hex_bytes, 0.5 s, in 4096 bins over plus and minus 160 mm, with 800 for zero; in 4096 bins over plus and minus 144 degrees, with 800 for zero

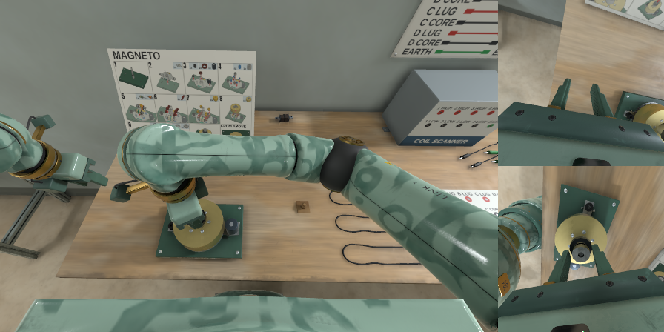R -121 418 165, 0 100 0, -43 0 90, 41. L -378 418 247, 0 96 26, 100 0 0, 38. Base. Head 0 55. Camera 538, 0 82 57, 100 0 0

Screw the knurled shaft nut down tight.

7FF7F880880080184AFE7800800800800800800A79800800800800800
